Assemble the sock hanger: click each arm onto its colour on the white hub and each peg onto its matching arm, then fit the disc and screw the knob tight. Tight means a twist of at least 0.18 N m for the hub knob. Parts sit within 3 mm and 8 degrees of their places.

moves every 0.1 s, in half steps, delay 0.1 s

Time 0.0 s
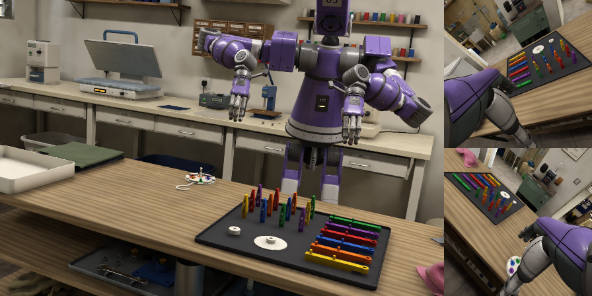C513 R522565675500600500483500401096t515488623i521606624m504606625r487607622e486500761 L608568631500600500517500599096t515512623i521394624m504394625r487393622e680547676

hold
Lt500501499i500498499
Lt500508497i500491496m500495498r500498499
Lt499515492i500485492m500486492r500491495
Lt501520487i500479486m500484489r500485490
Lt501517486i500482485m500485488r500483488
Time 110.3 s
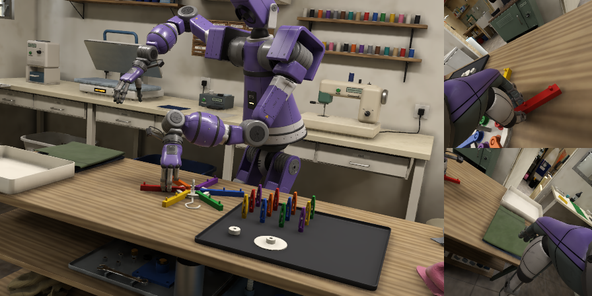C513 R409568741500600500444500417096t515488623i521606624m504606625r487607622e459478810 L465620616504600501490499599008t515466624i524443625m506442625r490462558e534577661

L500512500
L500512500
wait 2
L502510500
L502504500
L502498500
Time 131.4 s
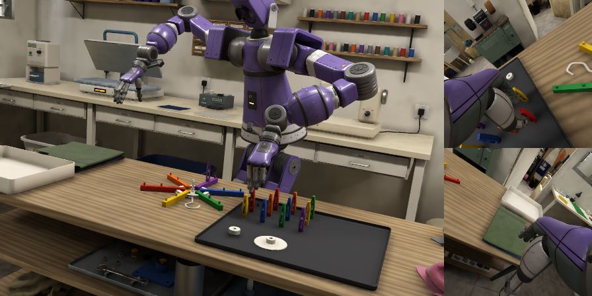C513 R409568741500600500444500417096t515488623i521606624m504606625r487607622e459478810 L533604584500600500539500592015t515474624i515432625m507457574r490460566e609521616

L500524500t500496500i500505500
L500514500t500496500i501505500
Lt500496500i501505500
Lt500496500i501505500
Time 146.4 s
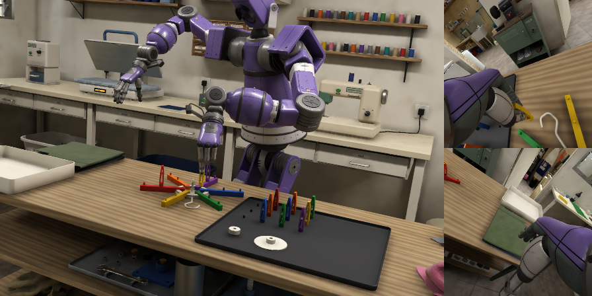C513 R409568741500600500444500417096t515488623i521606624m504606625r487607622e459478810 L491593587499600497500503600000t514464624i516444625m507455564r490462559e568550614

L431514535498480500500e410514525
L449524526498484500500e432514527
L471534515498490500500e462514522
L489538506
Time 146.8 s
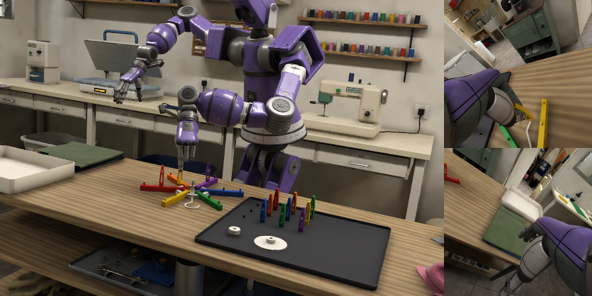C513 R409568741500600500444500417096t515488623i521606624m504606625r487607622e459478810 L476596594500600496485504599000t514464624i516444625m507455564r490462559e548554620

L498526502
L500508500
hold
hold
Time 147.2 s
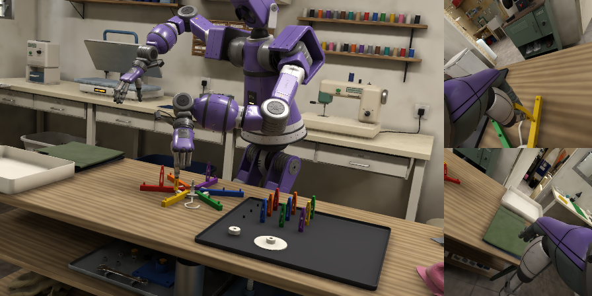C513 R409568741500600500444500417096t515488623i521606624m504606625r487607622e459478810 L475601595500600495483505598000t514464624i516444625m507455564r490462559e546556622

hold
L502506500500500502500
L502512500
L502512500
L500510502
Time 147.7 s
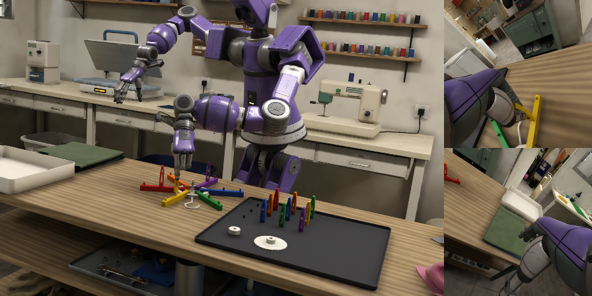C513 R409568741500600500444500417096t515488623i521606624m504606625r487607622e459478810 L475603595500600495483505598000t514464624i516444625m507455564r490462559e547556622

L498510502
L498508500
L500506500
hold
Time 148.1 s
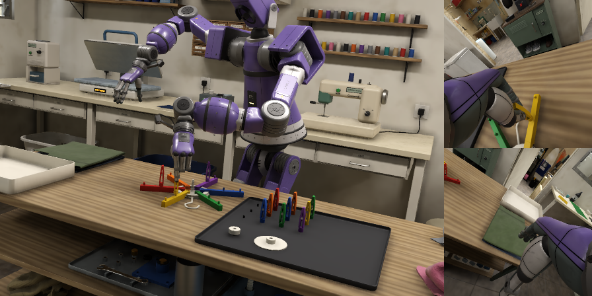C513 R409568741500600500444500417096t515488623i521606624m504606625r487607622e459478810 L475604595500600495483505598000t514464624i516444625m507455564r490462559e546557623

hold
hold
L500508500
L500516500
L502518500
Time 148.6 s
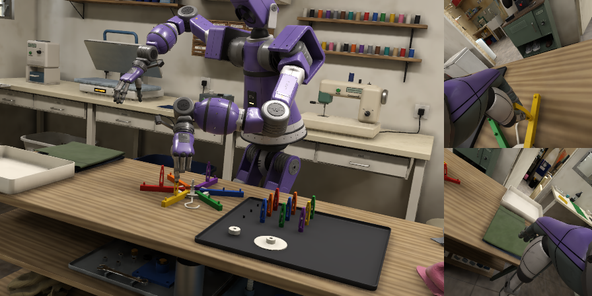C513 R409568741500600500444500417096t515488623i521606624m504606625r487607622e459478810 L475605595499600495483505598000t514464624i516444625m507455564r490462559e546557623

L502520500
L500516500
hold
hold
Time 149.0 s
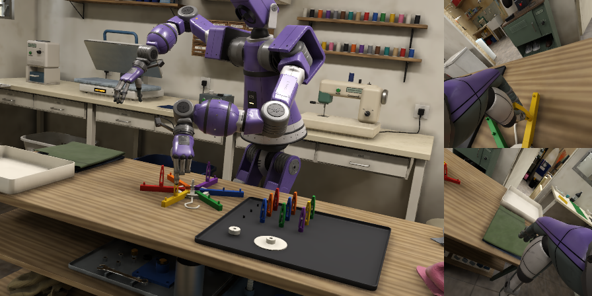C513 R410568741500600500444500417096t515488623i521606624m504606625r487607622e459478810 L475606595499600495483505598000t514464624i516444625m507455564r490462559e546558623

hold
L502506500
L502500500
L500494500
L500490500
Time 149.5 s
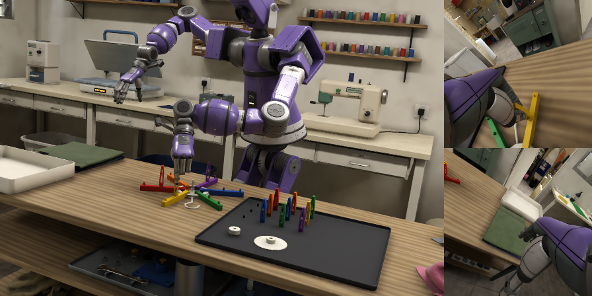C513 R409568741500600500444500417096t515488623i521606624m504606625r487607622e459478810 L475606595500600495483505598000t514464624i516444625m507455564r490462559e546558623

L500490500
hold
hold
hold
L500504500t502484494i503516494
